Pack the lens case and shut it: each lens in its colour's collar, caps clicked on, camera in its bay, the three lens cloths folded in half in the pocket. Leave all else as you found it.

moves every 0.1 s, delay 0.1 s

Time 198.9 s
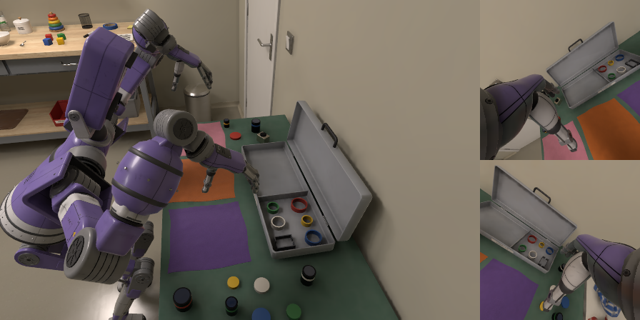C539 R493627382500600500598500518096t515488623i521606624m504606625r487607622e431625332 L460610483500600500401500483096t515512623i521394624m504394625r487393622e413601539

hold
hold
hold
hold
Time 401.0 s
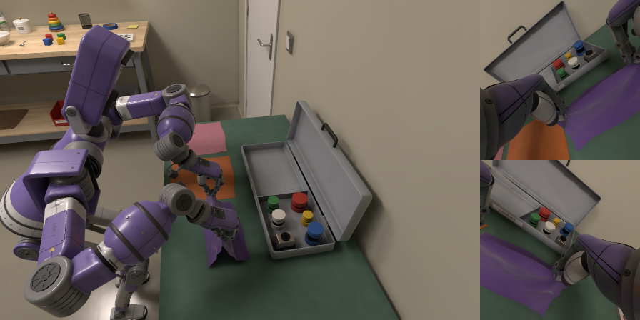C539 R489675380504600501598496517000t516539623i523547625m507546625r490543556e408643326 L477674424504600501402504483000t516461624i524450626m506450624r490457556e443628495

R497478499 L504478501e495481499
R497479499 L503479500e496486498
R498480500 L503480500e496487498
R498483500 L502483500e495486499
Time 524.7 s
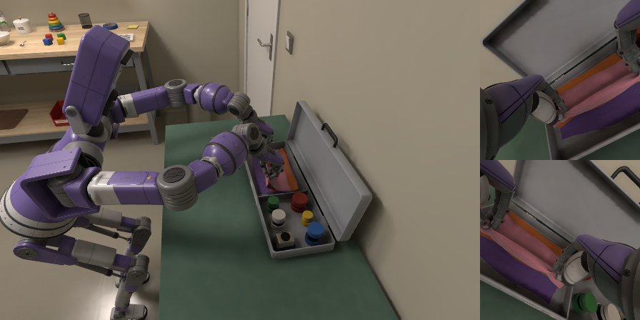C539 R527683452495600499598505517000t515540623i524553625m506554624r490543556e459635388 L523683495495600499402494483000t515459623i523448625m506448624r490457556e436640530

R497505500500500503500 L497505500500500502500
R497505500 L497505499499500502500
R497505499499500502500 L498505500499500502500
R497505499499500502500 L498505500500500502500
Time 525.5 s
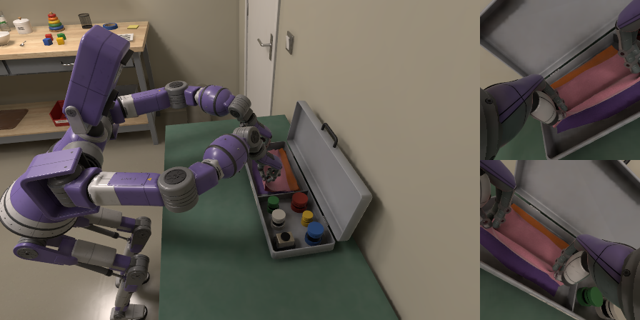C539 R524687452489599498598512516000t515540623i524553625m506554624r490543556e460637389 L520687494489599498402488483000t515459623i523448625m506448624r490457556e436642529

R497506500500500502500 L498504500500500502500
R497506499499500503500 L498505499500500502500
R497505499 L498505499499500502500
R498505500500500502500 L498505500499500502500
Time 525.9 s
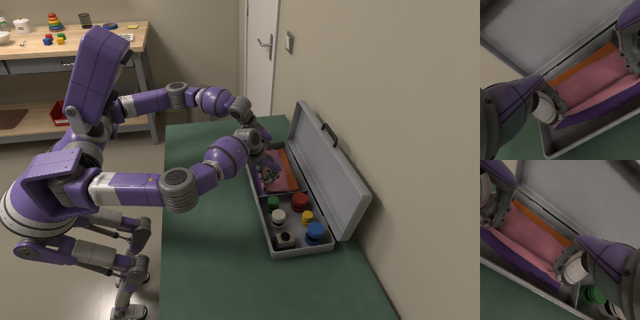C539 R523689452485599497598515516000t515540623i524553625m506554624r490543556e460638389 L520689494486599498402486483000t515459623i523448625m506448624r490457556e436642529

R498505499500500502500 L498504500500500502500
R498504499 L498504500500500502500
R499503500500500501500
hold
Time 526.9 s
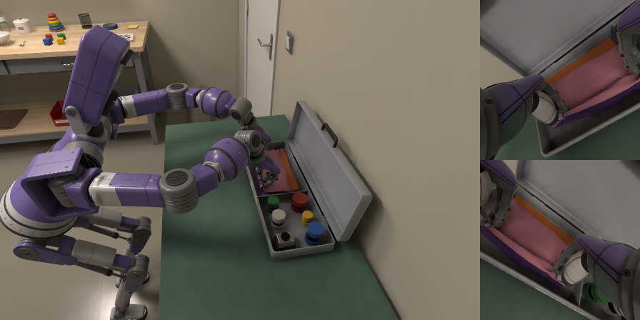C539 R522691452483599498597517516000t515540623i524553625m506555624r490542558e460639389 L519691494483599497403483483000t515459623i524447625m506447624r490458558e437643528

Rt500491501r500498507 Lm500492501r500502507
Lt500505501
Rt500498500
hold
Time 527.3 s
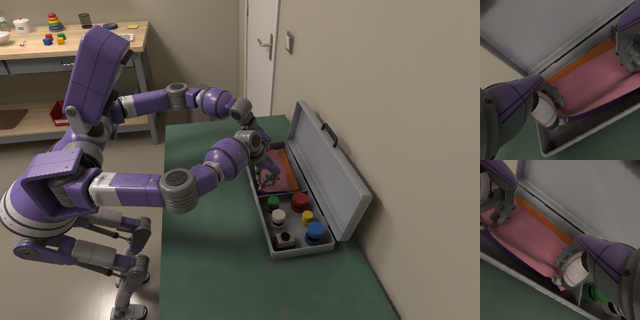C539 R522691452483599498597517516016t515531624i524563625m507562625r490540566e460639389 L519691494483599497403483483017t515469624i524437625m506437625r490460566e437643528

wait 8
R498498499 L497500499
R496497499 L495499499
R494495499 L492497499
R493493500 L491495499
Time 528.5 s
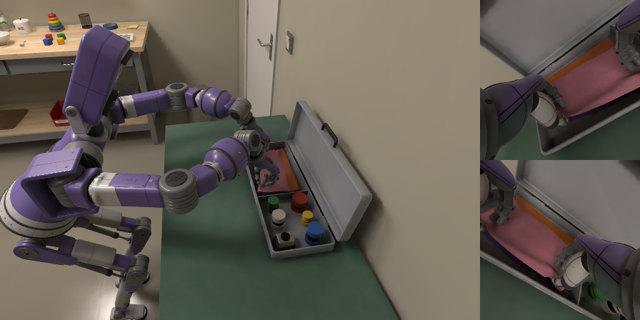C539 R522690451483599498597517516017t515531624i524563625m507562625r490540566e460639388 L518691494483599497403483483017t515469624i524437625m506437625r490460566e436643529

R494492499500500499500 L491494499
R494492499 L493492499500500499500
R494492498500500499500e498492494 L494491498e496492506
R494492499500500499500 L494491499500500499500
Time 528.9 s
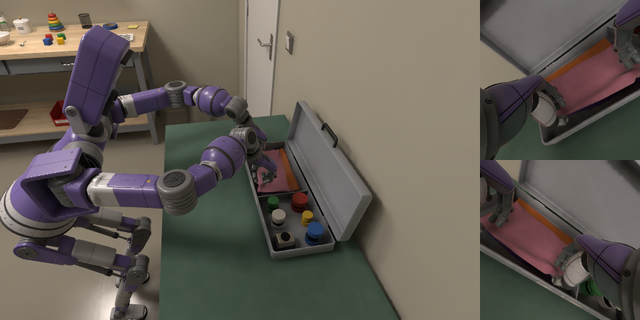C539 R519688451484599498597516516017t515531624i524563625m507562625r490540566e459637386 L514689494484599497403484483017t515469624i524437625m506437625r490460566e435642532

R495491499500500498500 L494491499500500498500
R496492499500500498500 L495491499501500498500
R496491499500500498500 L495490499501500498500
R496491499500500498500 L495490499500500498500
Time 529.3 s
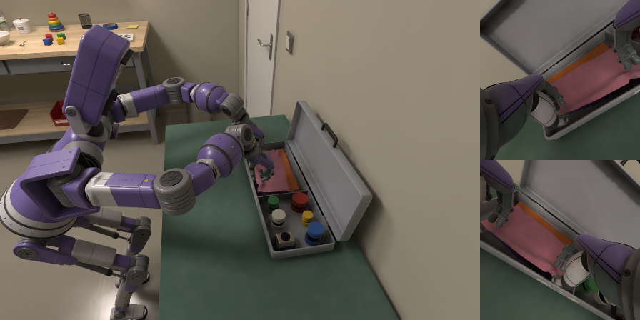C539 R517684451487599498598513516017t515531624i524563625m507562625r490540566e458634383 L512684493487599498402487483017t515469624i524437625m506437625r490460566e433639535

R496490500501500498500 L495490499500500498500
R496491500501500498500 L496490499500500498500
R496491499 L496490499
R496491499500500498500 L495490500501500498500
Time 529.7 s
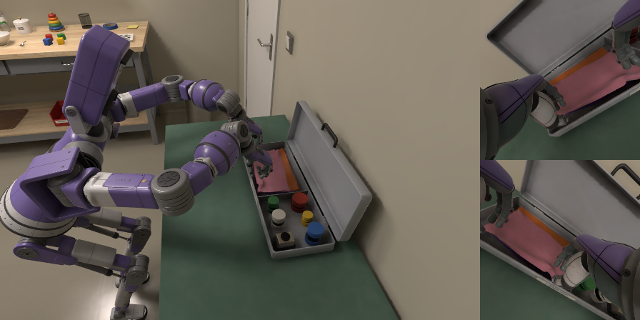C539 R515680451490599499598510516017t515531624i524563625m507562625r490540566e458632382 L510681493490599498402490483017t515469624i524437625m506437625r490460566e432638537

R496491500500500498500 L495491499
R496492500500500498500 L496492499500500498500
R497494500 L497494499
R499496499 L498495500500500499500
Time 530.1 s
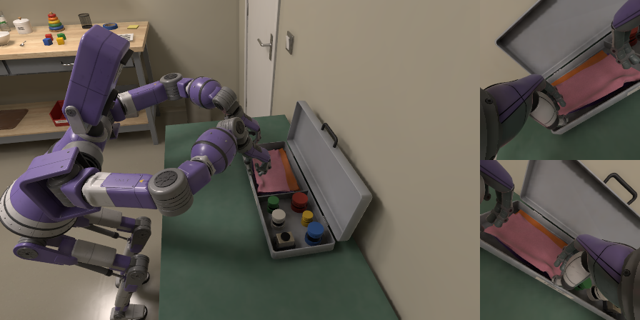C539 R514677450492600499598508517017t515531624i524563625m507562625r490540566e457631380 L508677492492600499402492483017t515469624i524437625m506437625r490460566e431636538

hold
R500499500
hold
hold
hold
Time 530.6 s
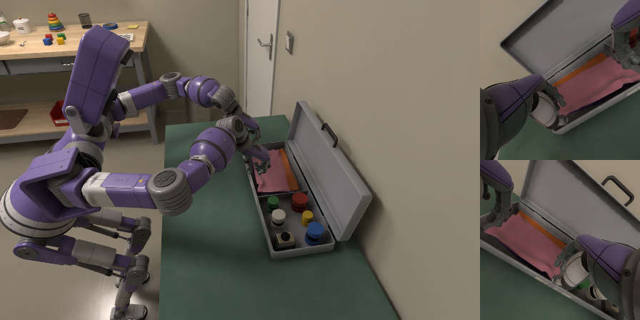C539 R514675450493600499598508516017t515531624i524563625m507562625r490540566e457630380 L508676492493600499402493483017t515469624i524437625m506437625r490460566e430636539

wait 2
R503491499501500496500t500497500i500503500m500503500 L495498502500500499500
R507482499501501493500 L490495504
R511472499501502490500 L486492507501500498500
R513467500502503488500 L484492508501500498500
R514465499502503487500 L482492508500500498500
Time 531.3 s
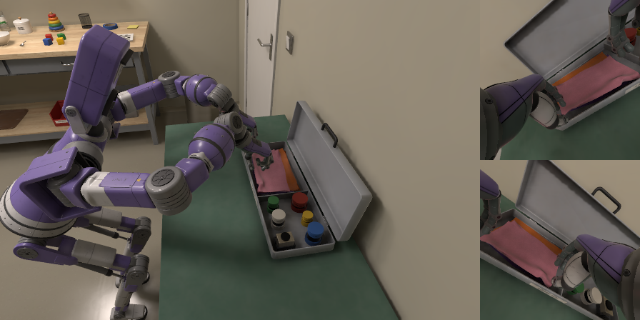C539 R516669450501600500599499515022t515528624i524565625m507565625r490540566e456628379 L505674494495600499402495483017t515469624i524437625m506437625r490460566e428635542

R515464499502503487500 L481491509500500498500e485493516
R515465499502502487500 L481491509
R516465500502502486500 L482492509500500499500
R518466500501502487500 L482494509500500499500
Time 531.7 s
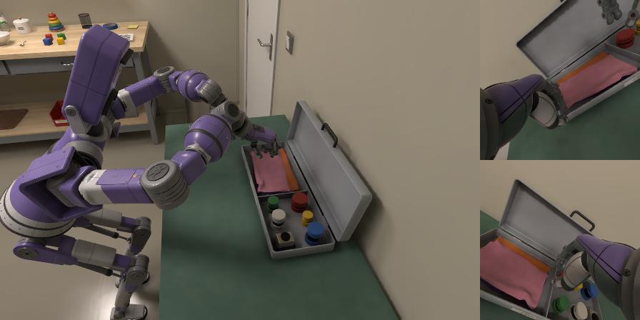C539 R523654450519598502597481511023t515528624i524566625m507565625r490540566e455623379 L497670497498600500401498483017t515469624i524437625m506437625r490460566e422633548

R519467501501502487500 L482494510
R520468501501502487500 L481495511500500499500
R520469501501502487500 L482496510
R522469501501502486500 L482498511
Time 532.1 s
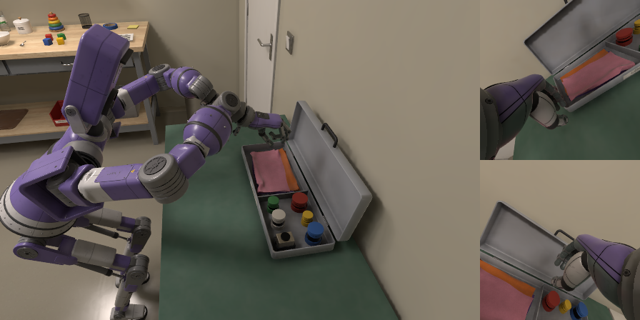C539 R531641450537593503593463508023t515528624i524566625m507565625r490540566e454619381 L490668501500600500401500483017t515469624i524437625m506437625r490460566e416633554

R522469501501502486500 L482498512
R523470501501502487500 L482499512
R524473501501502487500 L482498511
R529481502501502487500 L481498511
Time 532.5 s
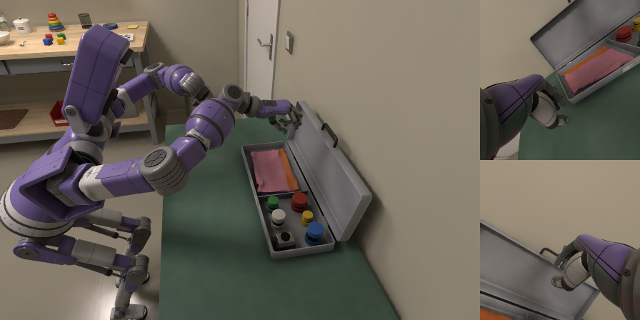C539 R541627450553585503584447505023t515528624i524566625m507565625r490540566e455617385 L482667506501600500401500483017t515469624i524437625m506437625r490460566e409634559

R534489503501501487500 L481498511
R537499503500501488500 L482499511
R537506503500501490500 L483499511
R532514503501501493500 L484498511
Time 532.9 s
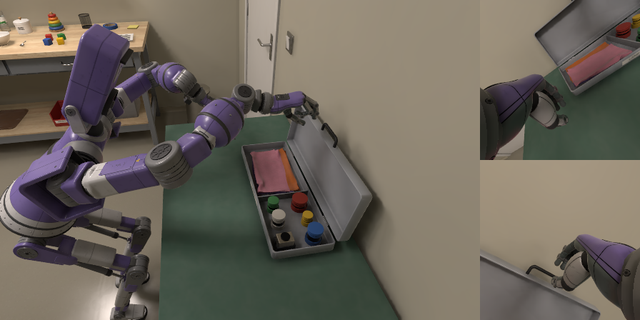C539 R555621451567574502574433503023t515528624i524566625m507565625r490540566e456619393 L475666511500600500401500483017t515469624i524437625m506437625r490460566e402635564

R527517502 L485498510
R521518501500500498500 L487499508
R515514500 L491499506
R508508500 L495500503
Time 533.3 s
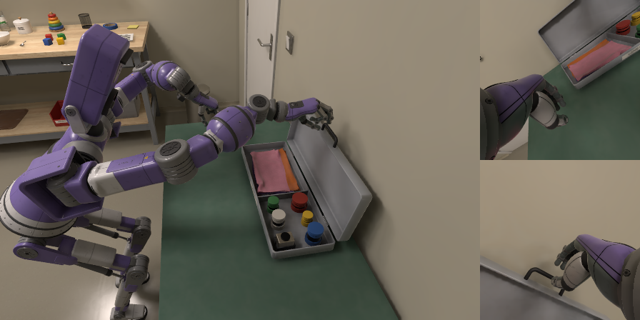C539 R567627452571570502570429502023t515528624i524566625m507565625r490540566e458624402 L468666515500600500401500483017t515469624i524437625m506437625r490460566e395635567

hold
hold
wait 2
R501501500
R502502500
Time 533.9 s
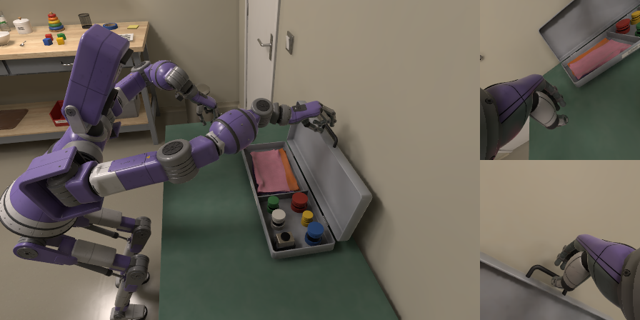C539 R569629452572570502569428502023t515528624i524566625m507565625r490540566e459626404 L467666515500600500401500483017t515469624i524437625m506437625r490460566e394635567

R504504500
R505504500
R505504500
R504504501
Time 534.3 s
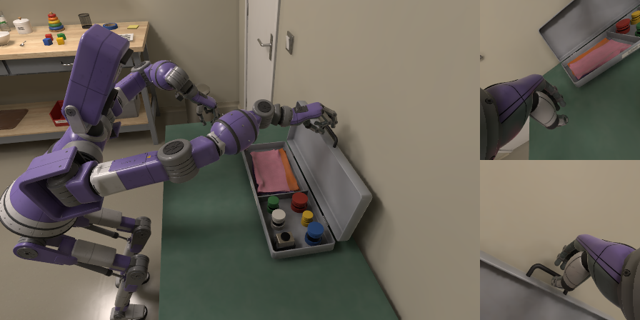C539 R570630452572570502570428502023t515528624i524566625m507565625r490540566e459627406 L467666515500600500401500483017t515469624i524437625m506437625r490460566e394635567

R504505500
R504505500
R505504500
R504503500
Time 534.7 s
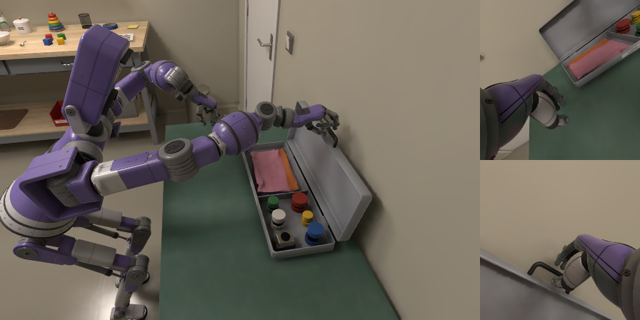C539 R572632452572570502570428502023t515528624i524566625m507565625r490540566e459628408 L467666515500600500401500483017t515469624i524437625m506437625r490460566e394635567

R504503500
R504504500
R504504500
R503503500
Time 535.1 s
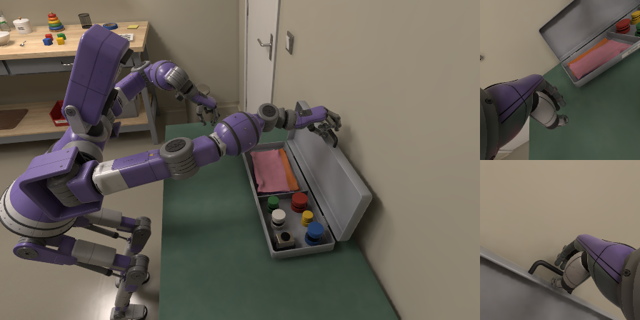C539 R574634452572570502570428502023t515528624i524566625m507565625r490540566e458629411 L467666515500600500401500483017t515469624i524437625m506437625r490460566e394635567

hold
hold
hold
Rt500506500i500495500m500495500
hold
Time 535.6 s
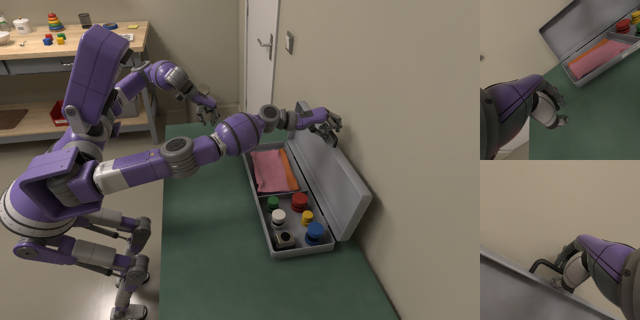C539 R574634452572570502569428502020t515529624i524565625m507564625r490540566e458629412 L467666515500600500401500483017t515469624i524437625m506437625r490460566e394635567

Rt500505500i500495500m500495500
Rt500504500i500495500m500495500
Rt500504500i500495500m500495500
Rt500504500i500495500m500494500
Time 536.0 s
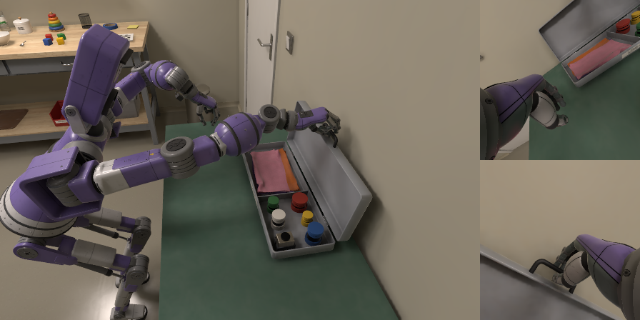C539 R574634452572570502569428502009t515535624i524558625m507558626r490540566e458629412 L467666515500600500401500483017t515469624i524437625m506437625r490460566e394635567

Rt500504500i500495500m500494500
Rt500499500i500495500m500499499
Rt500505498i499498499m499497498
Rt501513495i498496497m499493496r500501498
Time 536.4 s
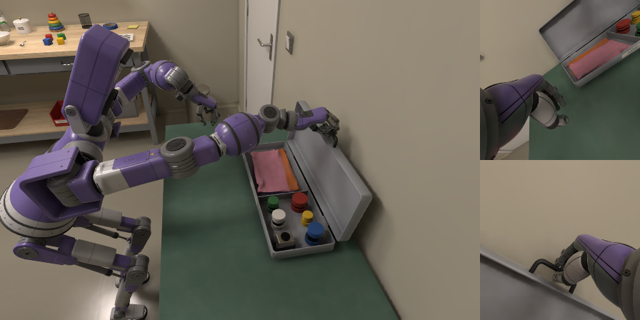C539 R574634452572570502569428502003t515536625i524553626m507555626r490540566e458629412 L467666515500600500401500483017t515469624i524437625m506437625r490460566e394635567

Rt502521492i498493496m499489495r500500497
Rt502520492i498492496m499489494r500500497
Ri499493497r500500497
Rm499491495r500500497
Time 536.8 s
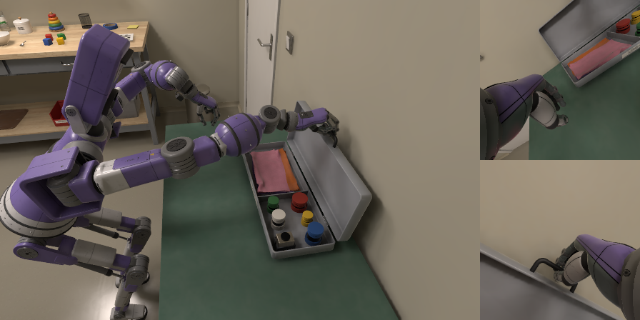C539 R574635452572570502570428502000t515540623i523552624m506553625r490540562e458630413 L467666516500600500401500483017t515469624i524437625m506437625r490460566e394635567

Rr500500497
Ri498494498r500500497
R499497500
Rr500501498
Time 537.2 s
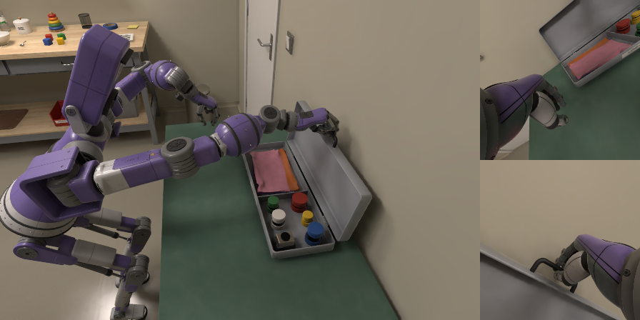C539 R574635452572570502570428502000t515540623i523552624m506553625r490540559e458630412 L467666515500600500401500483017t515469624i524437625m506437625r490460566e394635567

hold
hold
Rr500501499
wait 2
R495497499r500501499
R490497498
R485497497
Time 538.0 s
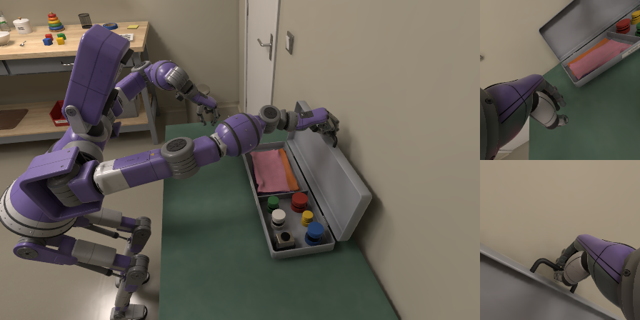C539 R574635452572570502569428502000t515540623i523551624m506552625r490543556e459630411 L467666516500600500401500483017t515469624i524437625m506437625r490460566e394635567

R483497497
R481498497500501501500
R481498497
R481499497
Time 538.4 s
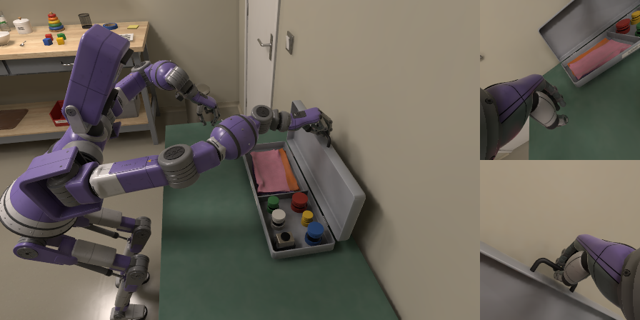C539 R568634451572569502569428502000t515540623i523552624m506552625r490543556e459628400 L467666515500600499401500483017t515469624i524437625m506437625r490460566e394635567

R481499497500500501500
R481500497
R481500497
R481501497500500501500
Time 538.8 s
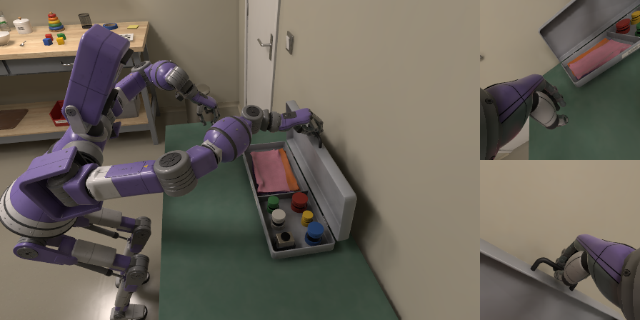C539 R560634450571570502570429502000t515541623i523551624m506552624r490543556e458626392 L467666515500600499401500483017t515469624i524437625m506437625r490460566e394635567

R482501497
R482502497
R482502497500500501500
R482503497
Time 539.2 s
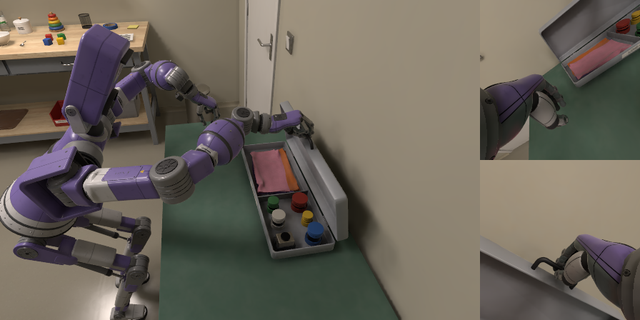C539 R553635449571570502570429502000t515542623i523551624m506552624r490543556e457626385 L467666515500600499401500483017t515469624i524437625m506437625r490460566e394635567

R482503497500501501500e496495489
R481504497500501501500
R482505497 Le500495499
R482505497500500501500
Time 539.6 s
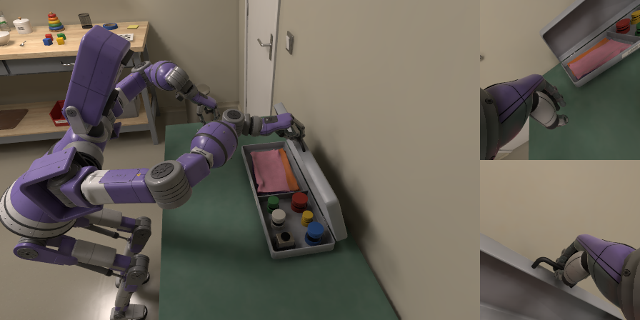C539 R546637447570571501571429501000t515542623i523551624m506551624r490543556e456625381 L467666515500600500401500483017t515469624i524437625m506437625r490460566e394636567

R483506497
R484505497500500501500
R486505497
R488504498
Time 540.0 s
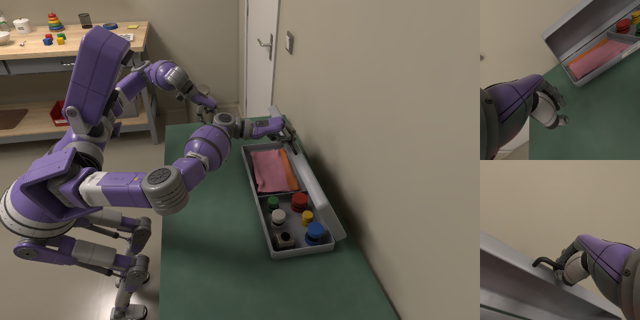C539 R539640446570571501571430501000t515542622i523551624m506551624r490543556e455626376 L467666515500600500401500483017t515469624i524437625m506437625r490460566e394635567

R491503498
R495501499t501515494i499493497
hold
Rm499492496
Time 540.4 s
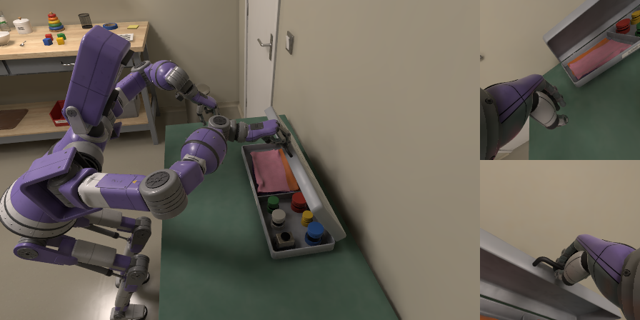C539 R536642446570572501572430501000t515543623i523551624m506551624r490543556e454626374 L467666516500600500401500483017t515469624i524437625m506437625r490460566e394635567

hold
R498499500
R495501499i498493497
R491503498500500501500
R487506498
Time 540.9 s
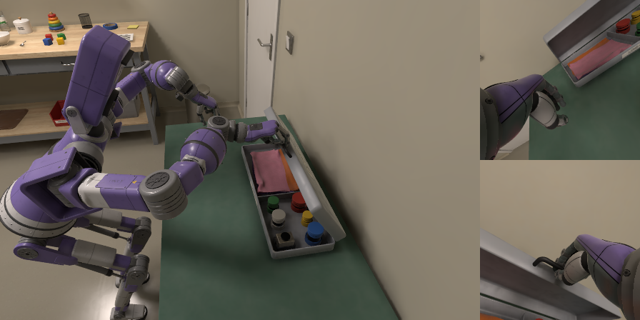C539 R535643445570572501572430501000t515542623i523551624m506550624r490543556e454626374 L467666516500600500401500483017t515469624i524437625m506437625r490460566e394635567

R485508498
R485509497
R485510497500501501500
R485510497
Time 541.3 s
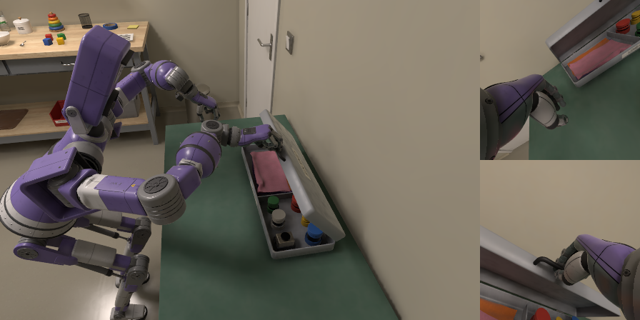C539 R530646444569572502572431501000t514542623i523550624m506550624r490543556e454628372 L467666515500600500401500483017t515469624i524437625m506437625r490460566e394635567

R485511497t502515494
R485511497
R486512498
R487512498500500501500
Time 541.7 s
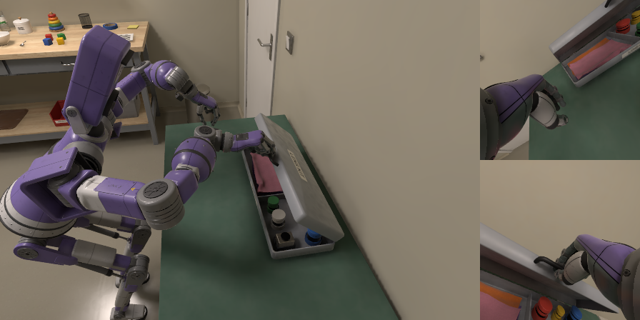C539 R524651443569573501573431500000t515543623i523550624m506550624r490543556e453630369 L467666516500600500401500483017t515469624i524437625m506437625r490460566e394635567

R487513498
R487513498
R488513498
R489513498500501501500e499497498
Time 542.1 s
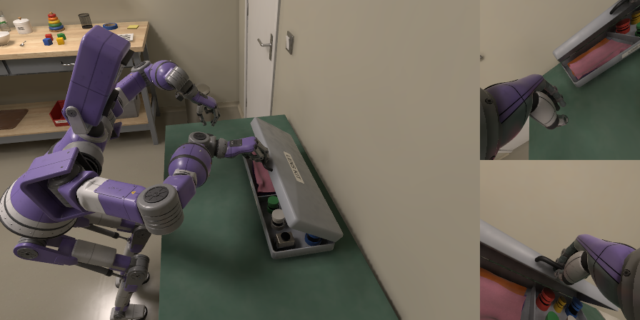C539 R519657443568573501573432500000t515543623i523550624m506550624r490543556e453632368 L467666515500600500401500483017t515469624i524437625m506437625r490460566e394635567

R489514498e499491501
R489514498t502516493
R489516498e499488504
R490515499e499484505
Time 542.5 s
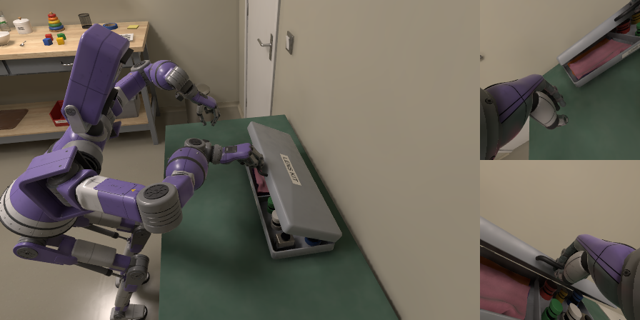C539 R515663442568574501574432500000t515543623i523550624m506550624r490543556e453631368 L467666516500600500401500483017t515469624i524437625m506437625r490460566e394635567

R491515499500500501500e499483507
R492515499e500487509
R492516499e500485510
R492516499e501488513
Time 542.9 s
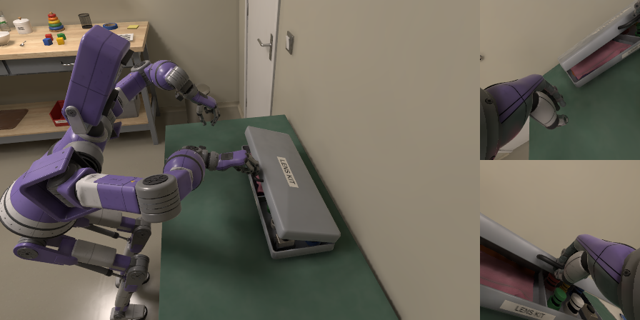C539 R512670441567574501574433500000t515544622i523551624m506550624r490543556e452625370 L467666515500600500401500483017t515469624i524437625m506437625r490460566e394635567

R493516499499501501500e501487512
R494515499e502491513
R495514499e501490511
R496511499e501493510
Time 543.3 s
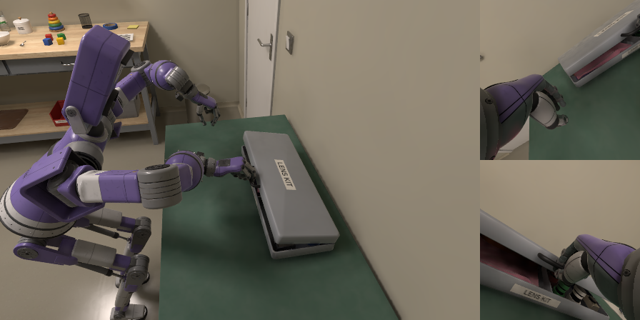C539 R509677441567574500574433500000t515544622i523551624m506550624r490543556e453620375 L467666516500600500401500483017t515469624i524437625m506437625r490460566e394635567

R497509499500500501500e500494508
hold
hold
hold
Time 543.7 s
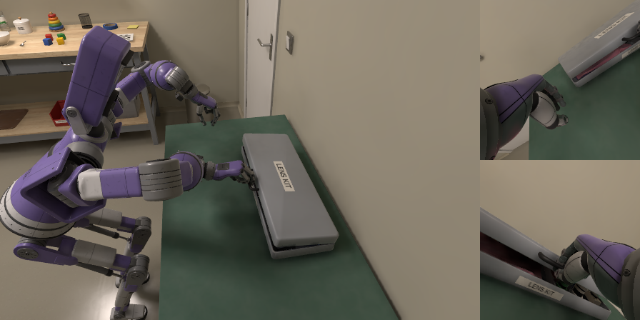C539 R508680441566575500575434500000t515544622i523551624m506550624r490543556e453618379 L467666516500600500401500483017t515469624i524437625m506437625r490460566e394635567

hold
R499500500
R499501500
R499503500e501499503
R498504500e501498505
R498505500e501498506
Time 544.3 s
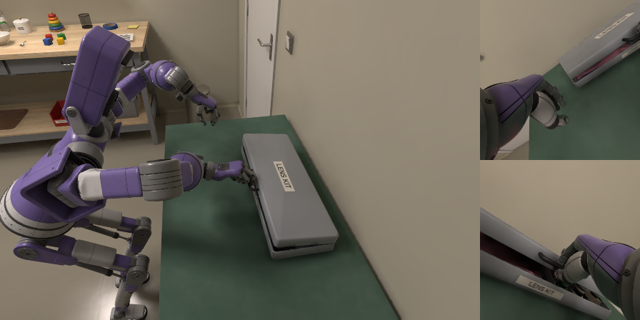C539 R508681441566575500575434500000t515544622i523551624m506550624r490543556e453618379 L467666515500600500401500483017t515469624i524437625m506437625r490460566e394635567

R498506500e501499505
R499505500e500496506
R499504500e500496506
R498504500e500497505
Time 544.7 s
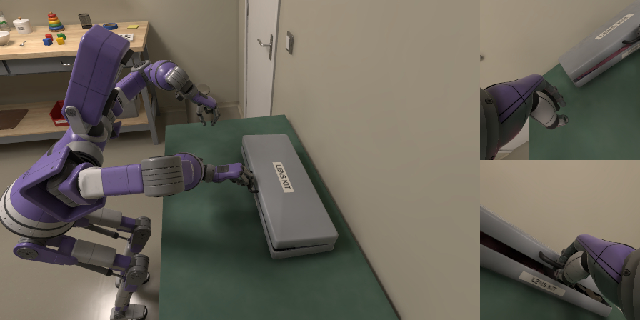C539 R508683441566575500575434500000t515544622i523551624m506550624r490543556e454617381 L467666515500600500401500483017t515469624i524437625m506437625r490460566e394635567

R499504500e501499505 L500499500
R499506500e501498505
R499505500e501499505
R499505500e501500505
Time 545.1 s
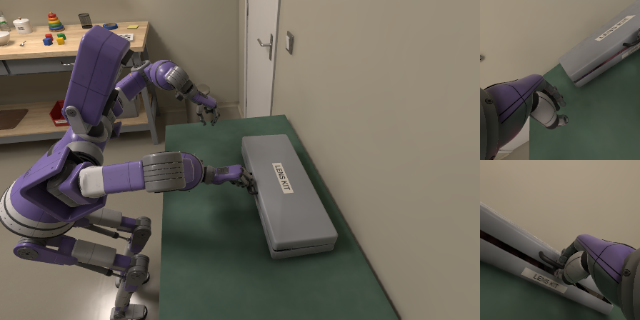C539 R508685441566575500575434500000t515544622i523551624m506550624r490543556e454617384 L467665515500600500401500483017t515469624i524437625m506437625r490460566e394635567

R499504500e501500504
R499504500e501500504
R499505500500500501500e500498506
R499504500
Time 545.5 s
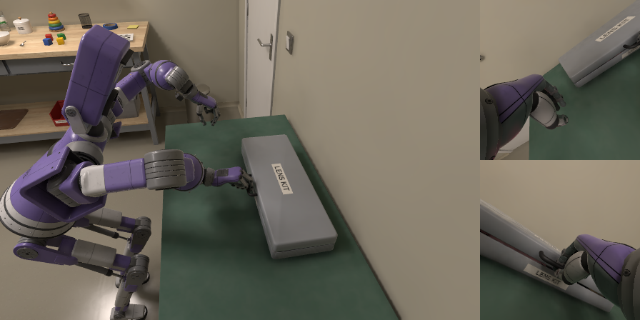C539 R507687441566575500575434500000t515544622i523551624m506550624r490543556e455617386 L467666515500600500401500483017t515469624i524437625m506437625r490460566e394635567

R499503500
hold
hold
Rt502508497i499496499m500496498
